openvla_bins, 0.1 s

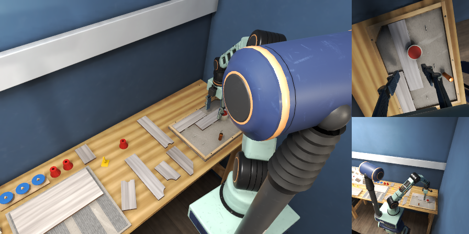R 192 -33 1289, -4 69 72, 63 58 -52, 72. Base. Camera 975, 4 -69 -72

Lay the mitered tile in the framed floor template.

120 133 115 127 140 141 133 128 128 128
